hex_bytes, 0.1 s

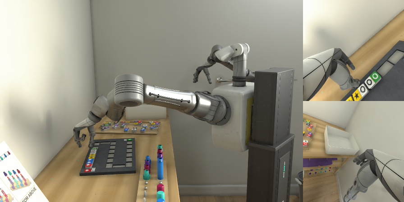R 345 288 2011, 0 100 0, -72 0 69, 104, tips 9 -10 133, 25 112 135, 7 113 135, -11 113 131. L -335 487 1340, -1 100 0, 99 1 -16, 20, tips 14 -25 135, 16 -76 136, 7 -47 80, -11 -44 71. Base. Camera 1349, 0 20 98, 100 2 0

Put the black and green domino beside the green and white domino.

8087FE7FC8008008000008008008008008008008008008008008008007F57FE803800800800CE780080080080080080080080080080080080080D7F17E8
